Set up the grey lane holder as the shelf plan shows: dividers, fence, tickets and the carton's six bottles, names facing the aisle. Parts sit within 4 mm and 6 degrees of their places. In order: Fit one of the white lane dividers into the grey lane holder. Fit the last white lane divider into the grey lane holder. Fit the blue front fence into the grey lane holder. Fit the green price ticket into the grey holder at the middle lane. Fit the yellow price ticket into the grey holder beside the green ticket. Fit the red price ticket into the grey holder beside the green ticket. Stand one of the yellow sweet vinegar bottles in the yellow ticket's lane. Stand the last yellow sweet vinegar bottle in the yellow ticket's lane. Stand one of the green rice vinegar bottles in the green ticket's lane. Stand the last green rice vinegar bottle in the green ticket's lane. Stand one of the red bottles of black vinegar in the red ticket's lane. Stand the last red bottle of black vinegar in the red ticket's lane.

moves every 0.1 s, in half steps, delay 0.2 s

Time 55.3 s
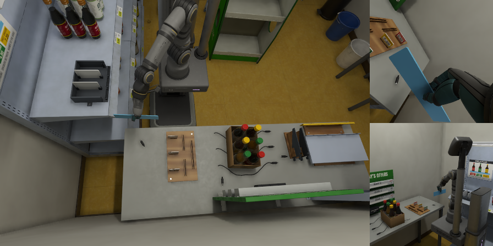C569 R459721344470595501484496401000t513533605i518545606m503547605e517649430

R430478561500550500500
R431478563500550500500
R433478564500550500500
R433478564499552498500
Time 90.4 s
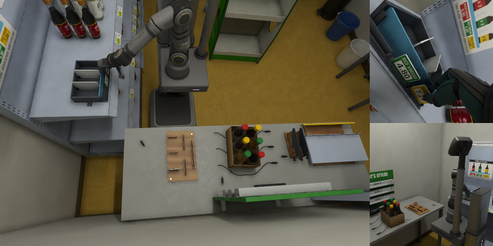C569 R419731412490592537401489500000t513532604i514543605m505537559e511650427

hold
R499500498
hold
hold
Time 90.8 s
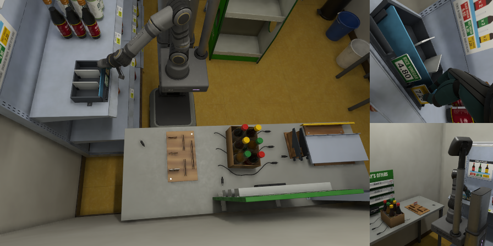C569 R419731412490592537401489500000t513532605i514543605m505537559e510650427

Rt500502500i500499500
Rt501500500i500501500
Rt500499500
Rt500498500i500501500
Rt500497500i500502500
Rt500497500i499503500
Rt500495500i499508500m500500501
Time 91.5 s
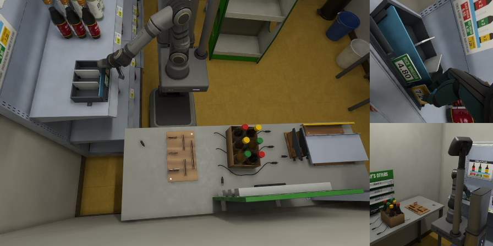C569 R419731412490592537401489500000t513530605i514544606m505537559e510650427

Rt500497500m500500502
Rt500499500
Ri499506501m500500502
Ri499506501
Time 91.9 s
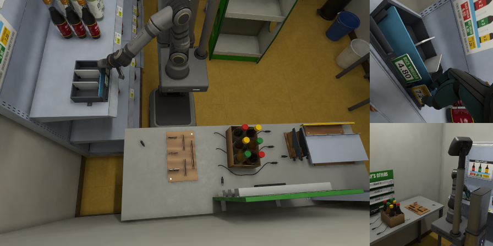C569 R419731412490592537401489500004t512526605i514548605m505537561e510650427

R499498498i499507501
R502498499i499508501
R504498498i499508501
R504500498i499508501
hold
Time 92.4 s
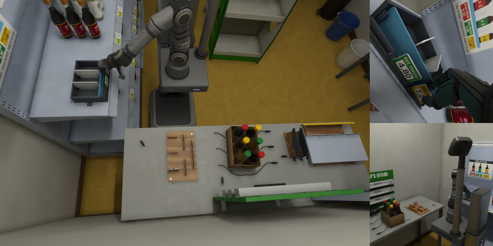C569 R419731412489592537401489500004t513526605i513550605m505537562e511650427

Ri499506501
hold
hold
R497470499i499504501
R498444492502498499500
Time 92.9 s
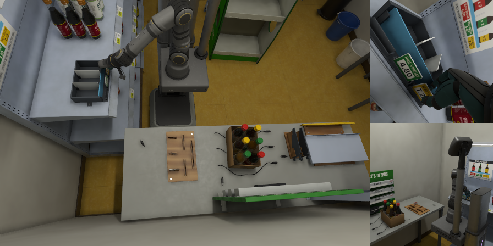C569 R420731412489593536401489500006t513526605i513553605m505537562e511650427

R508438458500486500500
R520454419500472500500i500498500
R533482386500462500500i500496499
R540502369502456499500
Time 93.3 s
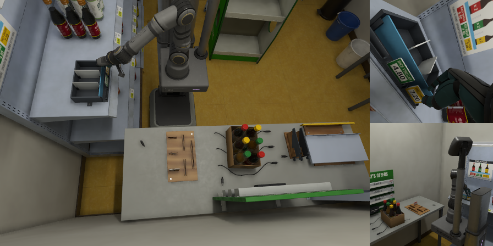C569 R420724409488592536401489497008t512526605i512557606m505537562e516650427

R546514362502456499500
R550518362499456498500i500499500
R554518365499456498500
R558520367499456498500
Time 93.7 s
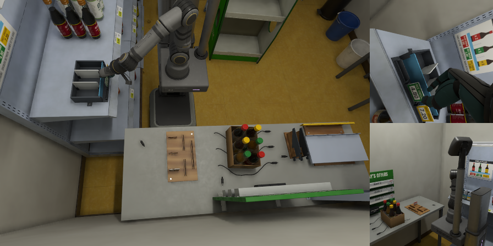C569 R427723388480592533404489473006t512526605i513553605m505537562e516650427

R562520367500458500500
R566520370500458500500
R571520372500460500500
R574518375499460498500e447510477
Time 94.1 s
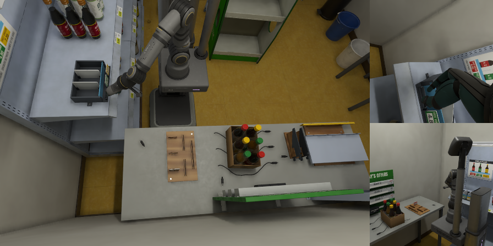C569 R436727366473592528414490451006t512526605i513553605m505537562e510650424

R578518377499460498500
R579516379499460498500
R582516382497460499500
R588516384498460501500
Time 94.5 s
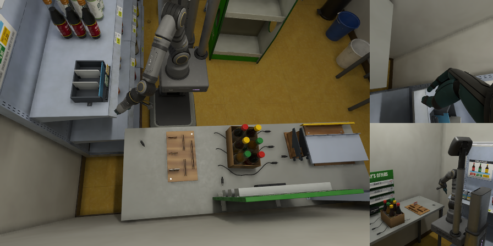C569 R450730342467592520429490430006t512526605i513553605m505537562e501652420

R591518386500460500500
R595518389500460500500e458534441
R597518393500460500500e463538438
R601516397499462498500e473540435
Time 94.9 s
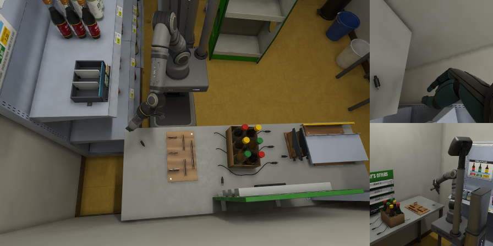C569 R463732325464592513444490417006t512526605i513553605m505537562e493656411

R605516400499462498500e483540433
R608516403500462500500e493542430
R610518406500462500500e499544429
R612520410500462500500e508548429
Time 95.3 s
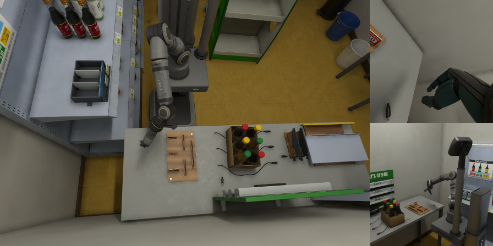C569 R482736306462592504466491406006t512526605i513553605m505537562e490663400

R613528416499462498500e513552431
R612538420497462499500e518554433
R601558433498464501500e520558437
R585574445498468501500
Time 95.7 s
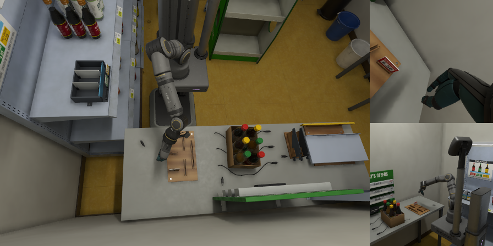C569 R500740291462592496487491401006t512526605i513553605m505537562e491672388

R558582465500474500500
R535574481500480500500
R514552493
hold
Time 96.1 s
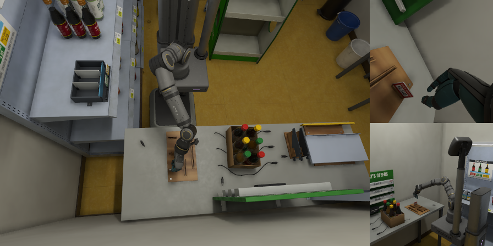C569 R512752284463592491503491400006t512526605i513553605m505537562e494680380

R500508500499498498500
hold
hold
hold
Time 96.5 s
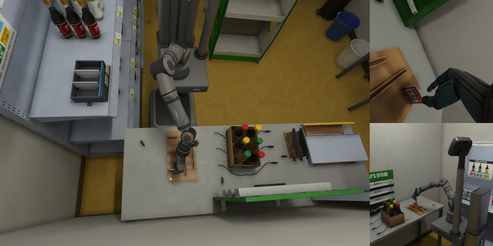C569 R513756283463592489506491401006t512526605i513553605m505537562e494682379

hold
hold
hold
R498498501
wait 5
R500512500
R500524500
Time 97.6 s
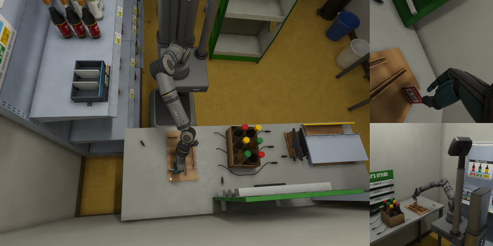C569 R512755284463592489506491401006t512526605i513553605m505537562e494681379

R500532500
R498530501
R498526501
R500520500
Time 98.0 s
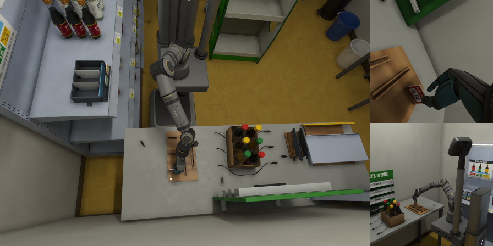C569 R512760284463592489506491401006t512526605i513553605m505537562e494683378

R500512500
hold
R498502501500502500500
hold
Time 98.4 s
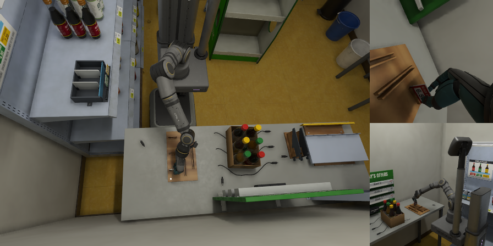C569 R512762284463592489506491401006t512526605i513553605m505537562e494684377

hold
hold
Rt500506500i501494500
hold
Rt500506500i501494500
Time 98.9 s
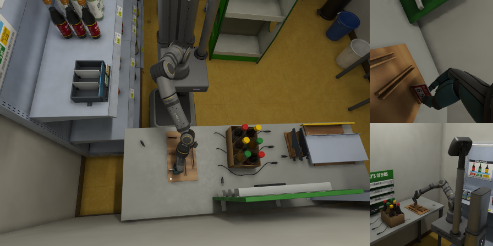C569 R512762284463592489505491401004t513527605i513552606m505537562e495684377

Rt500506500i500494500
Rt500505500i500495500
Rt500503499m500500499
Ri501496498m500500498
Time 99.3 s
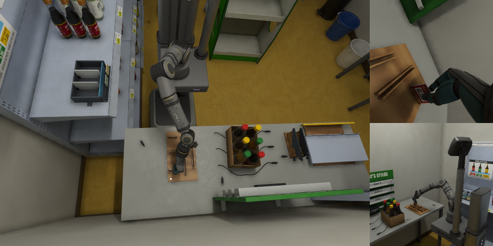C569 R512762284463592489505491401000t512534605i514545606m505537562e495684377

Rt501506498i501495498
Rm500500498
hold
hold
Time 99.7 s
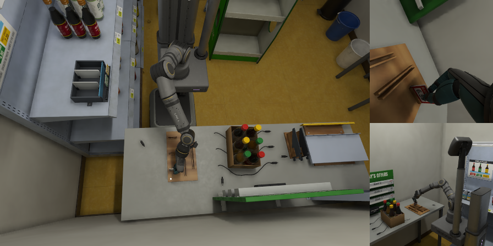C569 R512762284463592489505491401000t512532605i514543605m505537560e495684377

R500480500
R500458500
R495428503500508500500e497472517
R486410507500518500500e497466521
R460404519499528498500
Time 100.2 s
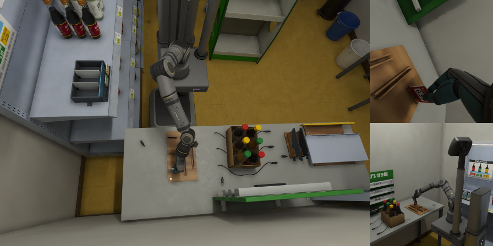C569 R512757284463592490504491401000t513532605i514542605m505537559e495682379

R436408533499536498500
R411426550499540498500
R397444562501540497500
R390460572501542497500
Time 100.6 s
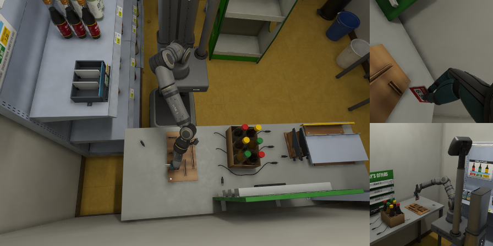C569 R504742288463593496486490402000t513532605i514542605m505537559e493674385

R388466577501542497500e480458563
R388470580499542498500
R389472583499542498500
R392472584499542498500
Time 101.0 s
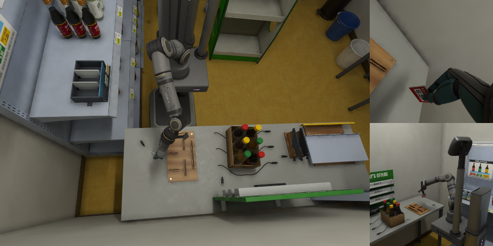C569 R483735303465593505460490409000t513532605i514542605m505537559e490666395

R395472587501542497500
R397472590501542497500
R399472594499542498500e510468557
R403472597499542498500
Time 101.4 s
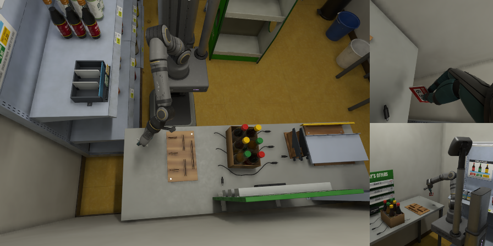C569 R466731317468594513440490421000t513532605i514542605m505537559e490660405

R406472599499542498500
R409472600499544498500
R412472603499544498500
R413472605499544498500
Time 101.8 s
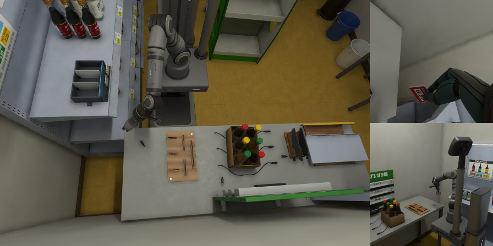C569 R450726334473595519422490438000t513532605i514542605m505537559e494655415

R417470608499544498500
R419470611499546498500
R423470611497546499500
R427472614497546499500
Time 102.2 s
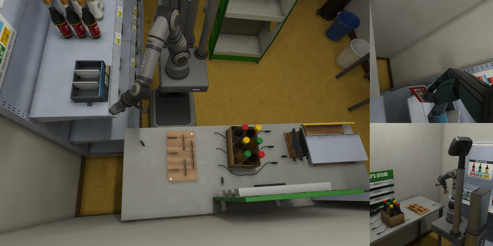C569 R438722350479595523410491456000t513532605i514542605m505537559e500652421

R430476612498544501500
R438488606500542500500
R447504593500536500500
R465524564500530500500
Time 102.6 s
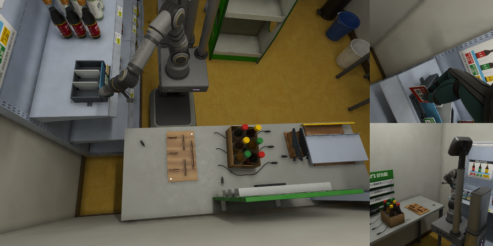C569 R427718369486596526402491481000t513532605i514542605m505537559e503651424

R480536536498520501500
R492532515500512500500
hold
hold
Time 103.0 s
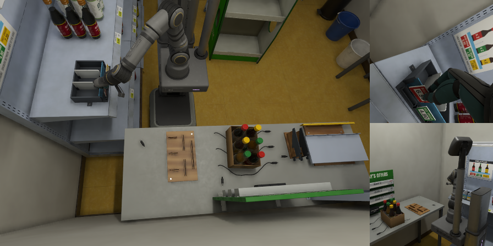C569 R422723377490596527401491495000t513532605i514543605m505537559e501651424

hold
R499500498
hold
hold
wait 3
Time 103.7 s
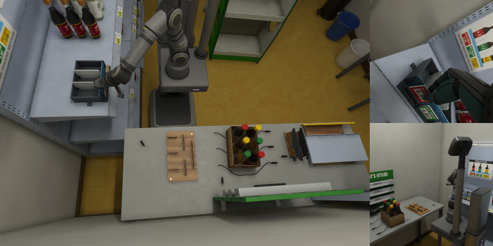C569 R422724377490596527401491495000t513533605i514543605m505537559e500651424

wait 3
R501500497
hold
hold
R499500498499506498500e488502503
R497500499499510494500e479506503
R496498500498514492500
R496498500498516492500
R497506499
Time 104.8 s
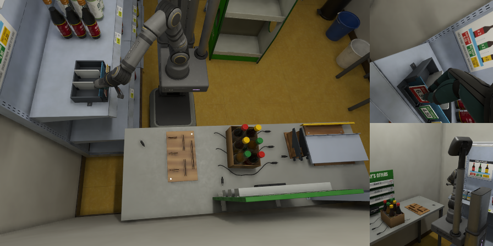C569 R422724377493596527400493500000t513533605i514543605m505537559e498652424

R497516499
R497522499
R497520499
R498514501
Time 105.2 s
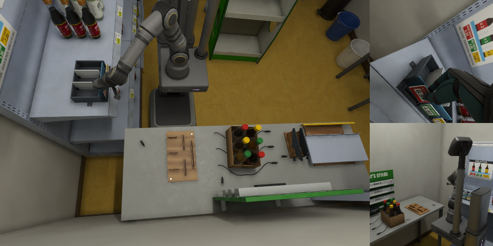C569 R422725377497596527400495505000t513533605i514543605m505537559e495653424

R499508503503500501500
R499506498512500501500
R498508492521500501500
R498512487521500501500
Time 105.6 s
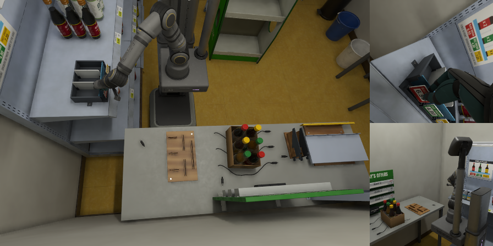C569 R421727378497596528400495505000t513533605i514543605m505537559e494654423

R498514492
R500514496
R499512498
R499510498
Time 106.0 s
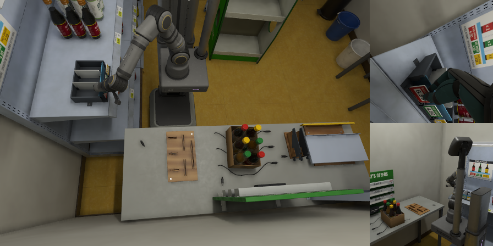C569 R421730377496593537400494504000t513533605i514543605m505537559e489656421

R497508499
hold
hold
hold
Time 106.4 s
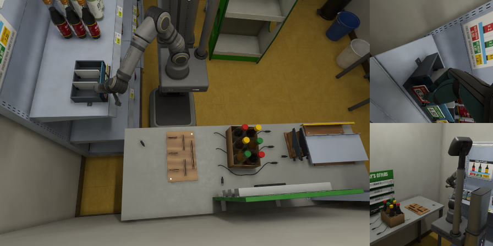C569 R421731377496593537400494504000t512533605i514543605m505537559e489656420

Rt501505499i500498500
Rt500502500i500499500
Rt500499500i500501500
Rt500498500
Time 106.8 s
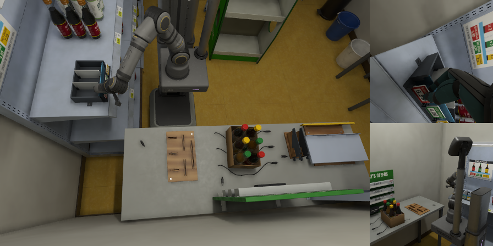C569 R421731377496593537400494504000t512533606i514544606m505537559e489656420

Rt500498499i500501500
Rt500498500i499504501
Rt501495499i499509500
Rt501493499i499513499m500500502
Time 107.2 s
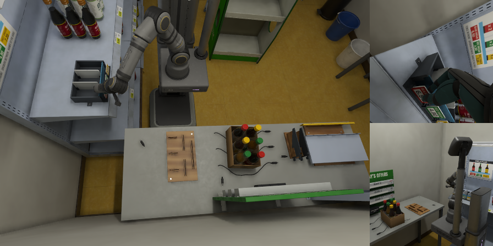C569 R421731377496593537400494504000t512530605i514543605m505537559e489656420

Rt500497499i499508499
R499498498
Rt500501500i499507502m500500501
R497500499i499507502
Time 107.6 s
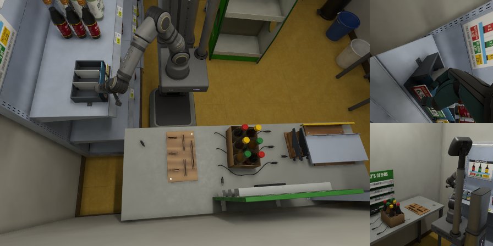C569 R421731377496593537400494504004t513526604i513548604m505537562e489656420

R500500500t500501500i499508502
R502500499m500500501
Ri499508501
Ri499507501
R500500500
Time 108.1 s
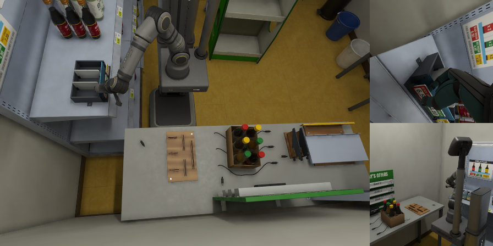C569 R422731377496593537400494504005t513526604i513551605m505537562e489656421

hold
Ri499506501
hold
Ri499505501
R497488499
R497466499i499504501
R497444499
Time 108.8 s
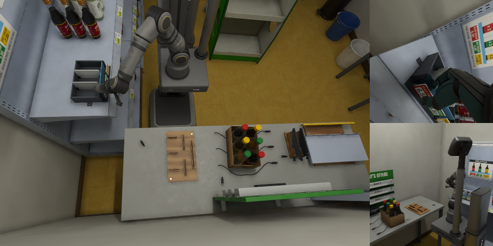C569 R422730377496593537400494504007t513526604i513554606m505537563e490656421

R499432498i499500500
R499438498i500496499
Ri501496499
R500482500
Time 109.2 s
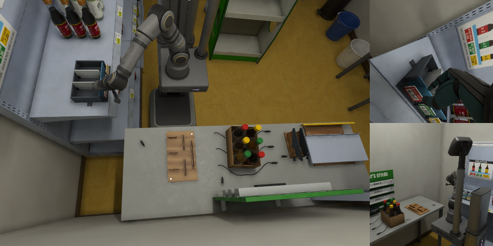C569 R422720377496593537400494504007t513526604i512554606m505537563e493654422

hold
Ri500499500
hold
hold
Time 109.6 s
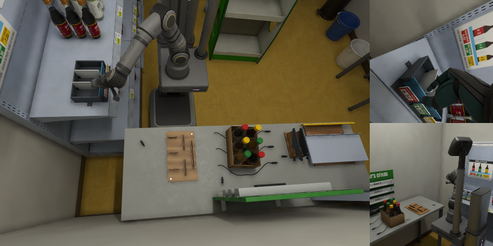C569 R422719377496593537400494504006t513526604i513552606m505537563e494654422

Rt500496501i500505501m500499503
Rt500485502i499517502m499504519
Rt500473501i502528500m498523536
Rt500470498i505530497m498544537
Rt500476497i505521497m499547523
Rm500528507
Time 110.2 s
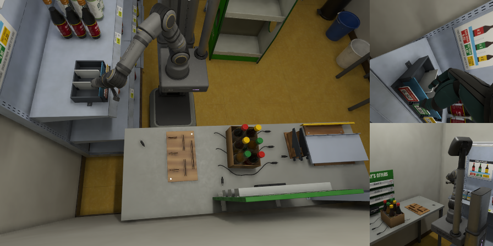C569 R422719377496593537400494504040t512508606i513574607m504547592e494654422

Rm500515500
hold
hold
B505500500
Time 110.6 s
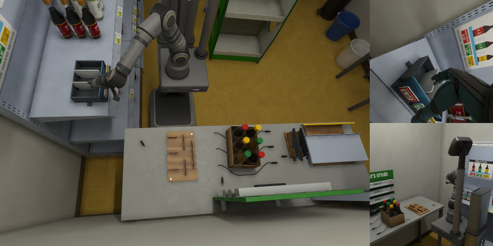C569 R422719377496593537400494504080t512490603i518589604m503588606e494654422

B517501500
B533503500
B547504500
B554504500
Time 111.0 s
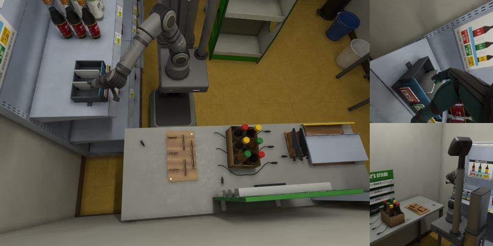C569 R422719373496593537400494504080t512489603i518589604m503589606e495654415

B554504500
B547503500
B535502500
B518501500
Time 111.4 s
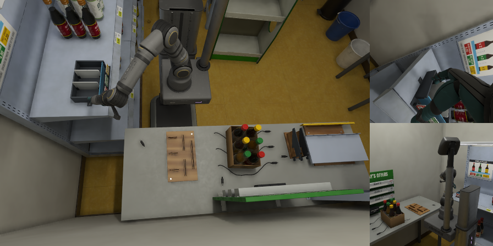C569 R425719350496593537400494504080t512489603i518589604m503589606e498654393

hold
hold
hold
hold
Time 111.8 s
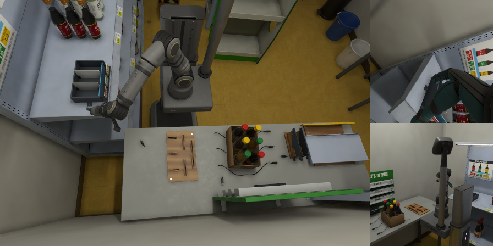C569 R426719344496593537400494504080t512489603i518589604m503589606e498654389

hold
hold
hold
hold
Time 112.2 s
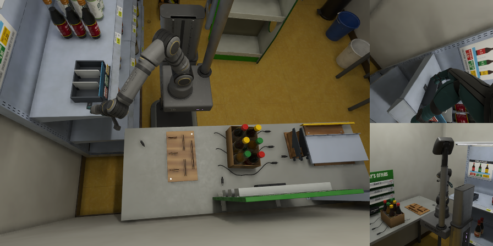C569 R426719344496593537400494504080t512489603i518589604m503589606e498654389

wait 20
Re511498490
Re519496484
Re523496480
Re523498480
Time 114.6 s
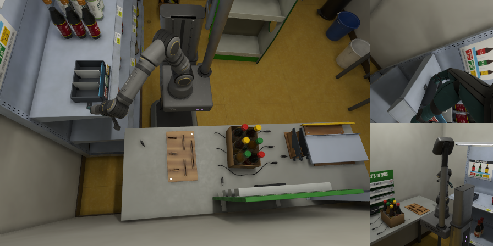C569 R426719344496593537400494504080t512489603i518589604m503589606e500653388

hold
Re521498483
hold
Re520498481
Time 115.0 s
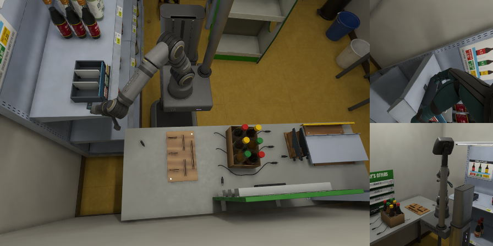C569 R426719344496593537400494504080t512489603i518589604m503589606e503653385

Re520500481
hold
R508498494500496500500t500509501i500492501m500496500e521500488
R531498476499488503500t500514501i500487501m500491500
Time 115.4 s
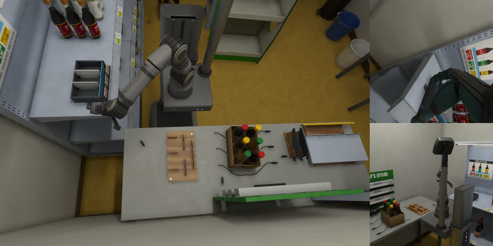C569 R426719344496593537400494504080t512490603i518589604m503589606e506653382

R559496458497478504500t500515501i500486501m500489500
R587494442498468505500t500512500i500488500m500489500
R607494432498460505500t500505500i500495500m500489500
R620494428496456506500t500504500i500496500m500495500
